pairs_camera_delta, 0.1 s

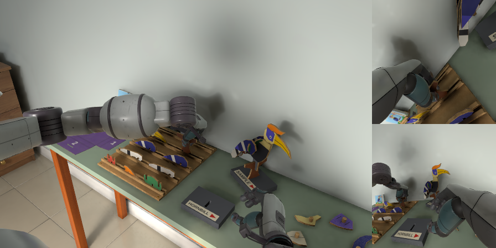R 155 234 806, -45 20 87, 63 -62 46, 36, tips 22 30 153, 34 86 154, 9 87 154. L 6 67 1131, -32 63 71, -61 43 -67, 2, tips 22 -46 153, 33 -68 154, 9 -68 154. Base. Camera 697, 1 -86 -51

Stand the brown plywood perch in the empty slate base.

R: position x=+0 y=+0 z=+0 grip=+1 thumb thumb_x=+0 thumb_y=+0 thumb_z=+1 index index_x=+0 index_y=+0 index_z=+0 middle middle_x=+0 middle_y=+0 middle_z=+0 | L: position x=+0 y=+0 z=+0 grip=-2 thumb thumb_x=+2 thumb_y=-18 thumb_z=-6 index index_x=-2 index_y=+9 index_z=-4 middle middle_x=-1 middle_y=+9 middle_z=-4 | base forward=+0 left=+0 turn_left=+0.0
